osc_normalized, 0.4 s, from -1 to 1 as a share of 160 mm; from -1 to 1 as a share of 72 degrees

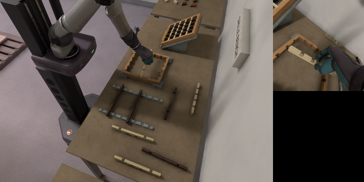R 442 238 878, 4 6 -100, 100 0 4, 7, tips 15 34 124, 24 55 125, 6 56 125, -10 40 62, -20 38 55. Base. Camera 680 -572 1697, -21 56 -80, 93 36 0

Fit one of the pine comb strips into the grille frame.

[-0.107, 0.109, -0.044, 0.006, -0.004, 0.001, 1.00, 0.000, 0.000, 0.000, 0.000, 0.000, 0.000, 0.000, 0.000, 0.000, 0.000, 0.000, 0.000, 0.000, 0.000, 0.000, 0.000, 0.000, 0.000]
